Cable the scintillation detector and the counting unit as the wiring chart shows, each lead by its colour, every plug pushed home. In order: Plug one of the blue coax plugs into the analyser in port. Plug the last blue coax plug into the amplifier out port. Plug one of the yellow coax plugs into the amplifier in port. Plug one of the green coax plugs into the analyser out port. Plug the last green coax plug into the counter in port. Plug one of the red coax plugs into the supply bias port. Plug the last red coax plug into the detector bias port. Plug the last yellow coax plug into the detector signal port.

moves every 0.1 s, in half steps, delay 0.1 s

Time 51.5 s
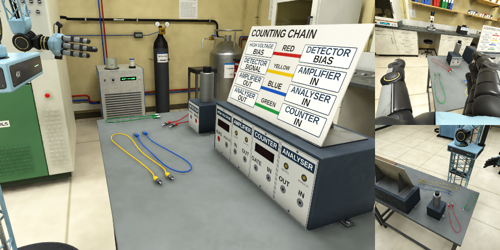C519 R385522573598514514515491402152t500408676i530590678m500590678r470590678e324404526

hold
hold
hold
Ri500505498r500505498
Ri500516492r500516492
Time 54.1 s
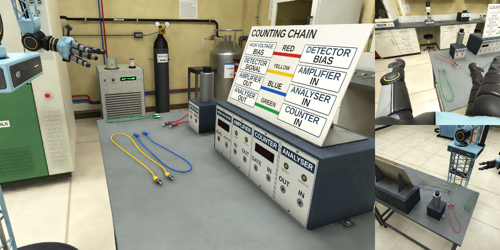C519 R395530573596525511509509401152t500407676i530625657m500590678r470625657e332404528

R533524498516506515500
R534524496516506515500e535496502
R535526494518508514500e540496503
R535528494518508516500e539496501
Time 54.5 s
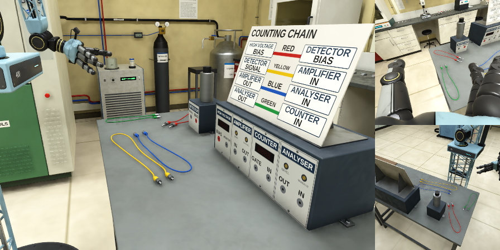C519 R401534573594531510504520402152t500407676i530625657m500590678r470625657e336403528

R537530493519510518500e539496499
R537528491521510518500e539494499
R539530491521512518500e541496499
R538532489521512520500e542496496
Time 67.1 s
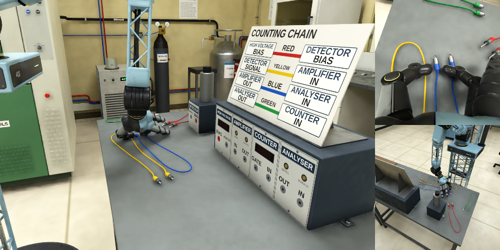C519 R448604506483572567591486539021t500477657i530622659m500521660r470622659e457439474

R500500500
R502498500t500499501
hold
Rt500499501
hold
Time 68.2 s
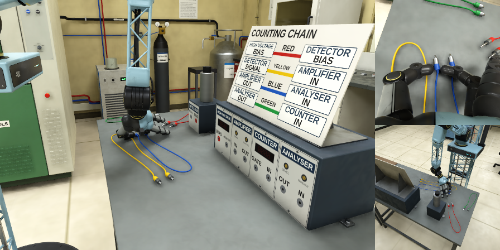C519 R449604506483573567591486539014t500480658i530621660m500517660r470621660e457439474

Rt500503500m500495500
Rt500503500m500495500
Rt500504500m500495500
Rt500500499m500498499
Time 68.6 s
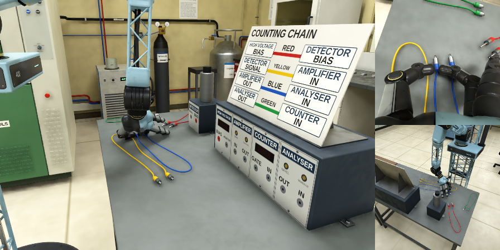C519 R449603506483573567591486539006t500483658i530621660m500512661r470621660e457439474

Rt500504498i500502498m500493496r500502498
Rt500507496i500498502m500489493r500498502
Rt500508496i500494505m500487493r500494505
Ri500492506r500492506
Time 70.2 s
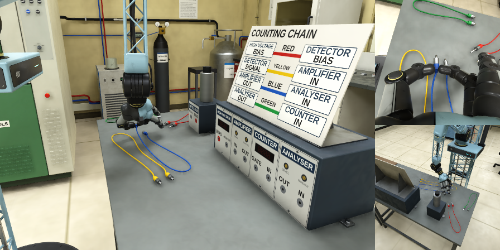C519 R449593506483573567591486539006t500483659i530601674m500511661r470597675e451428473

R501498498
R510490489i500499500
R524482478i500496502
R544476459502504500500i500495502
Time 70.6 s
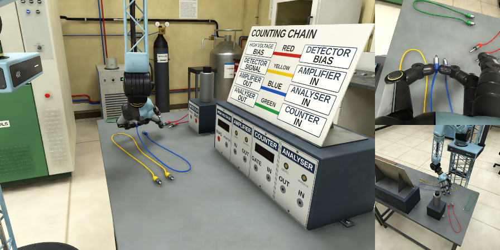C519 R451591504483573567591486539006t500483659i530600674m500511661r470595676e451427472

R558474443502506500500
R567476429502512500500i500497501
R570480422500518502500
R571484419500526502500
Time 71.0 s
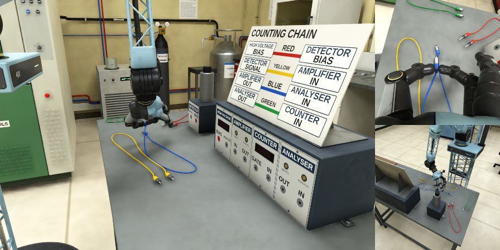C519 R464586491488572569594486531006t500483659i530595676m500511661r470595676e451425463

R573486417502530501500
R569488418502536500500
R567490416502538500500
R565492419502540500500
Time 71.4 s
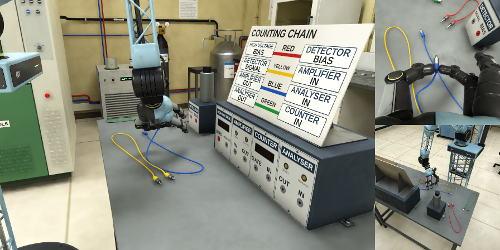C519 R476584476502571570598486511006t500483659i530595676m500511661r470595676e452425454

R565494419502538500500
R565496417502538500500
R562496415502540500500
R562498415501540498500
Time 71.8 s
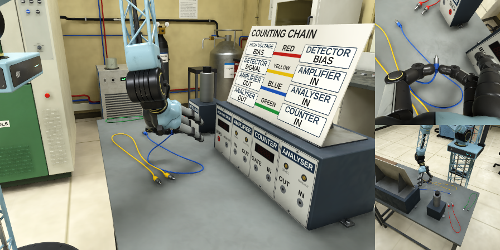C519 R490583459520570568598487484006t500483659i530595676m500511661r470595676e453425444

R562498415501540498500
R560500416501538498500
R560500414502538500500
R560502414501540498500
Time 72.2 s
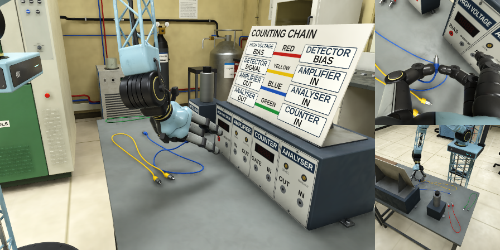C519 R504583439541569560588487455006t500483659i530595676m500511661r470595676e454427432

R559504412501540498500e506514472
R557506412501540498500
R558506414501540498500
R558508414500540498500
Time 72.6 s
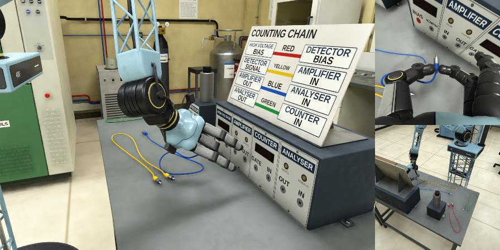C519 R517584420556568548573487432006t500483659i530595676m500511661r470595676e455431426

R555508413500540498500
R555510413500540498500
R555512413500540498500e511524485
R557514412499538496500e514528489
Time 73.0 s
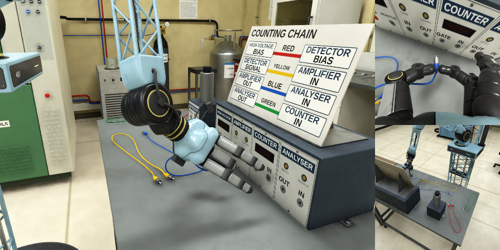C519 R528586401567567531551488415006t500483659i530595676m500511661r470595676e456434421

R557516412499534496500e515532484
R557520410500530498500e515538478
R559520410500524498500e514540474
R557522421498516499500e514544472
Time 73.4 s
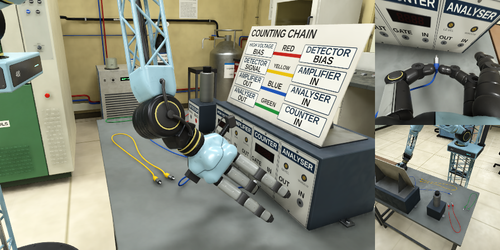C519 R540589383573566517533488406006t500483659i530595676m500511661r470595676e459442416

R554518434498510499500e512542474
R545514456
R538510477
R525506492
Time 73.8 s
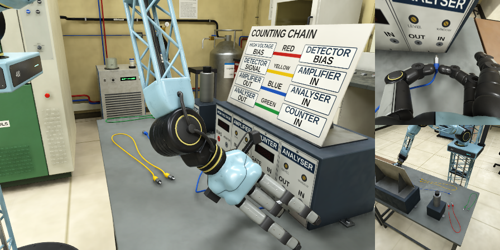C519 R550592372574566514529487405006t500483659i530595676m500511661r470595676e461449411

R515502501
R507500503
hold
hold
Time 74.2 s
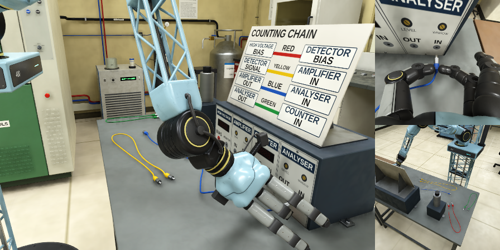C519 R552593372574566513529487405006t500483659i530595676m500511661r470595676e461450411

hold
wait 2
R502500501
R506500501499500502500
R509498502499500504500
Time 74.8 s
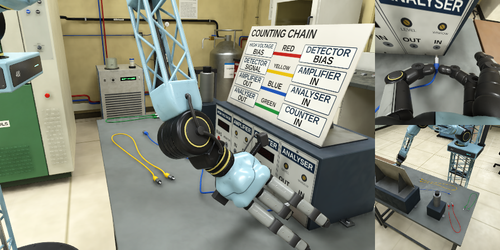C519 R552593372574566513529487405006t500483659i530595676m500511661r470595676e461450411

R509498502497500507500
R509496502497498507500
R511496504497498507500
R511498504497498505500
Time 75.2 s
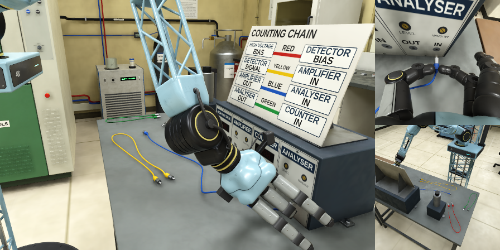C519 R554593372571569513530487406006t500483659i530595676m500511661r470595676e462450412

R511498504497498505500
R509500502
R509498504500500502500
R505500505
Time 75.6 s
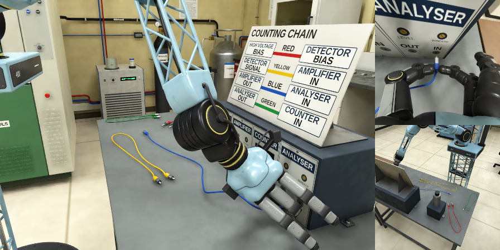C519 R556593373569571513531486406006t500483659i530595676m500511661r470595676e462450413

R507498503
R504500501
R504500501
R503500503
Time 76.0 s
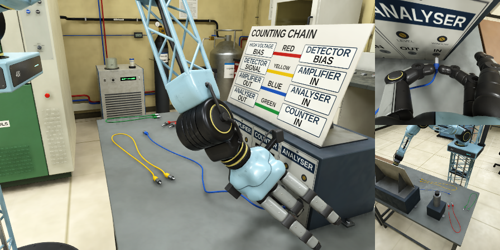C519 R557592373569571513531487406006t500483659i530595676m500511661r470595676e462450413

R505500503
hold
hold
hold
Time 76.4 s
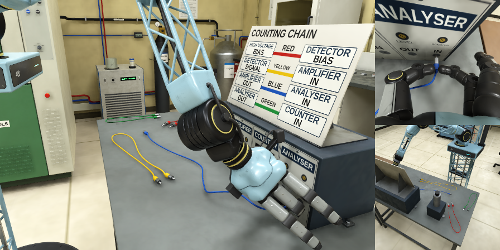C519 R558593374569571513531487406006t500483659i530595676m500511661r470595676e462450414

hold
R502498501
hold
R505500503
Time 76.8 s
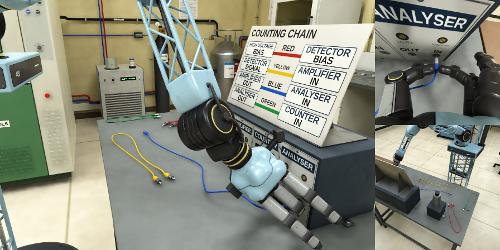C519 R558592374569571513531487406006t500483659i530595676m500511661r470595676e462450414

hold
hold
hold
hold
Rt500510494i500501500m500484490r500501500
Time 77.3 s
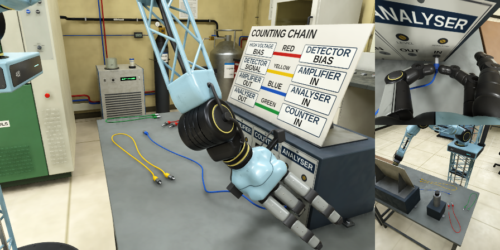C519 R558593374569571513531487406005t500483659i530595676m500511661r470595676e462450414

R505498503t500514492m500478486r500502499
R507498504t500515491m500477485r500501500
R509498504i500499500
R512500505r500499500
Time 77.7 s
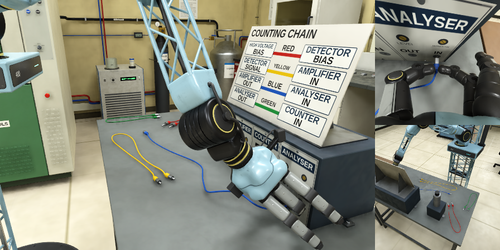C519 R558592374569571513531487406005t500483659i530596676m500511660r470596676e462450414

R514500505
R516498507
R516498507
R516498507
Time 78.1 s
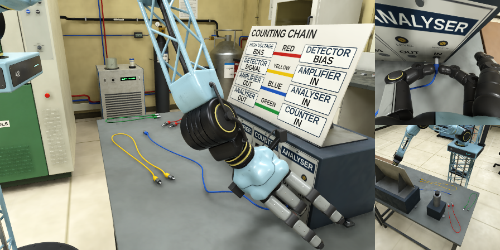C519 R559593374569572513531487406005t500483659i530595676m500511660r470595676e462451414

hold
hold
hold
hold
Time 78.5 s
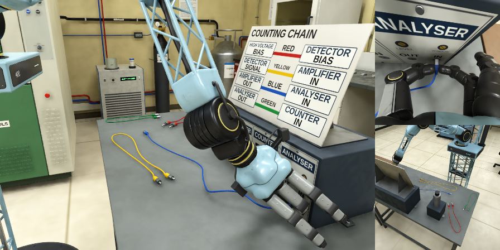C519 R561592375569572513531487406005t500483659i530595676m500511661r470595676e463451414

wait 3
R502500501t500512493m500481488
R500498502t500505497m500492496
R498498500t500499500m500501500
R496498501
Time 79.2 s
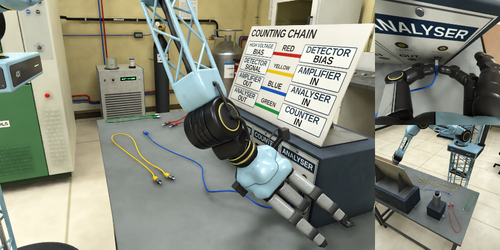C519 R561592375569571513531487406005t500483659i530595676m500511661r470595676e463451414

R496496499t500498500m500501500
R491494498t500498500m500501500
R478486501t500497500i500502499m500503500r500502499
R463478509498498500500t500495500i500515492m500507500r500514493
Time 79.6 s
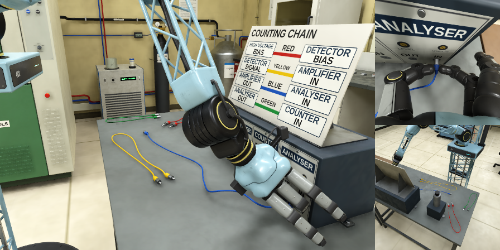C519 R560591375569571513531487406008t500481658i530595676m500512661r470595676e462450414

R442472524500496500500t500497500i500520489r500517491e484456520
R425474538500492500500i500519488m500504499r500520488
R411482550500486500500t500500499i500514490r500516489
R410484560500478500500i500510492r500511491
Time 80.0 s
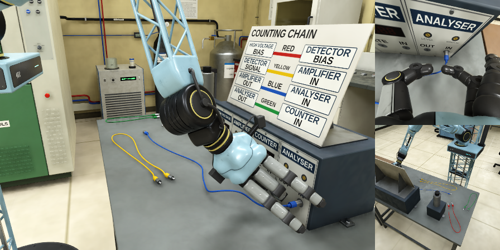C519 R547586381569571515534486407017t500478658i530615664m500519660r470616664e459441418

R409490567502470500500i500507495r500506495
R414492572502464500500r500503497
R416494571504460499500r500505496e490482500
R421494572504458499500i500501499r500503497
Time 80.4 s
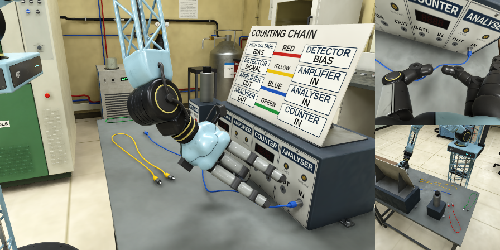C519 R527584396564570531555485418017t500478657i530624657m500519660r470623659e454432420

R423498574504458499500r500502498
R425500575504458499500
R428500577504458499500
R430500578504458499500
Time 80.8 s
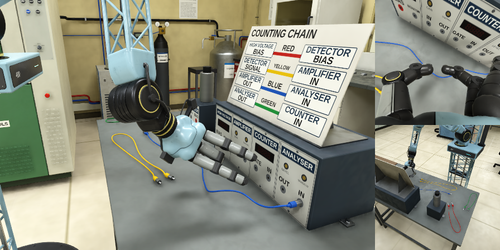C519 R511583412554569548576485437017t500478657i530625657m500519660r470625657e453430421

R431500580504458499500
R433502582504458501500
R435504583504458501500
R438504587502458501500
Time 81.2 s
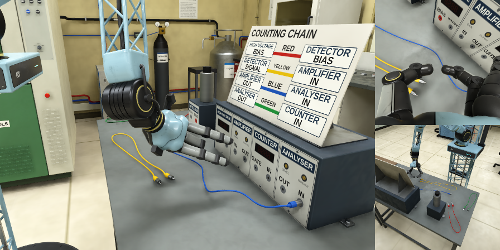C519 R498583429539568563590485460017t500478657i530625657m500519660r470625657e453429424

R438506587502458500500
R439506589504458499500
R441508588504458501500
R443510590502458501500
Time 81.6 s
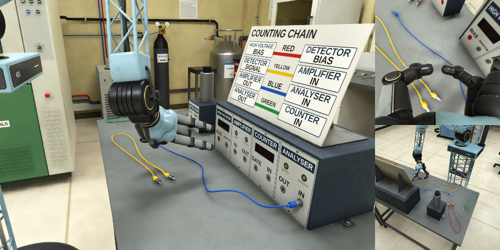C519 R487584445523566571597484483017t500478657i530625657m500519660r470625657e454429429

R446510593502458501500
R448510594504458501500
R452512592504458501500
R454514593502458501500
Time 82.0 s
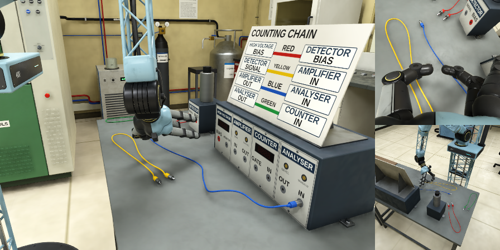C519 R474587466499565576598484515017t500478657i530625657m500519660r470625657e457431441

R458516598502460501500
R458518602502464501500
R461522606502470501500
R465524605500476502500
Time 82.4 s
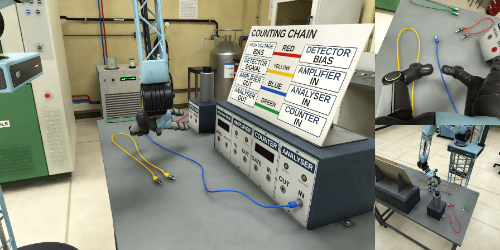C519 R466590484480564575591485537017t500478657i530625657m500519660r470625657e458434452

R472528597500484502500
R479528583500490500500
R486526561
R491522539
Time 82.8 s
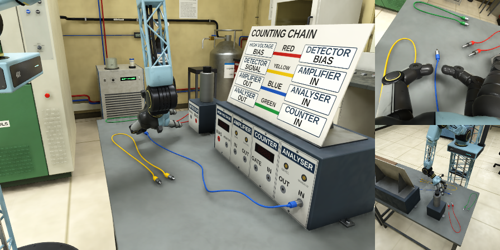C519 R461596504472563572587485547017t500478657i530625657m500519660r470625657e459439467

R494518520
R498510509
hold
hold
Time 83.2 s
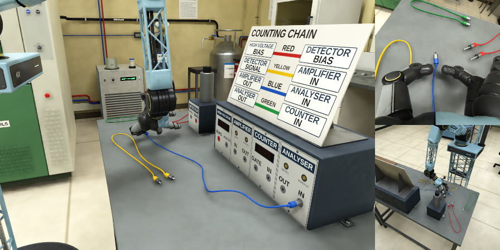C519 R460599507472563572587485547017t500478657i530625657m500519660r470625657e460441468

hold
R500500500t500498500m500502500
R497502503m500503500
R493502506500502500500
R494504508500504500500m500501500
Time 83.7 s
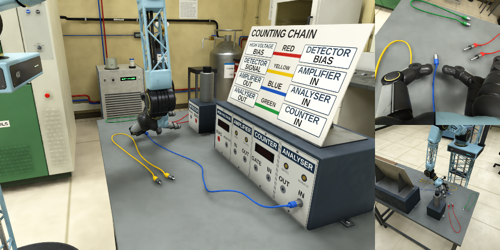C519 R460599508472563572587485547021t500477657i530625657m500521660r470625657e460442468

R496504507502504500500
R496504507502506500500
R494504508500506502500
R494506508500506500500
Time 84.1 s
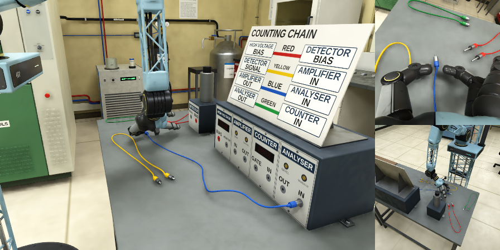C519 R459600509475563574589485543022t500477657i530625657m500522660r470625657e460442468

R494506508500506500500
R496508507500506500500
R497508505500506500500
R499510504
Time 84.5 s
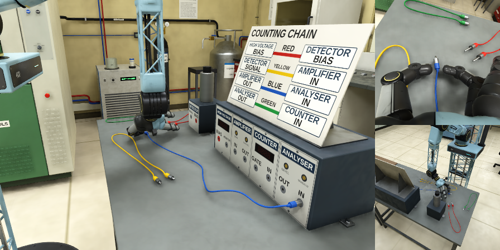C519 R458601511478563574590485540022t500477657i530625657m500522660r470625657e460443468

R499508504
R501508504
R501506504
R500506502
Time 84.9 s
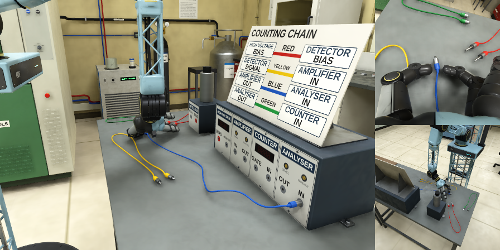C519 R458603512479563575591485539022t500477657i530625657m500522660r470625657e461445468

R499506502
R499508502
R500500500t500499501
hold
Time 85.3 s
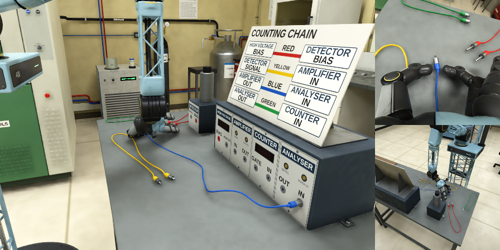C519 R458604512478563575591485539021t500477657i530625657m500522660r470625657e462445469

hold
Rt500499501
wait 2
Rt500500501m500499500
Rt500504500m500496500
Rt500505500m500495500
Rm500495500
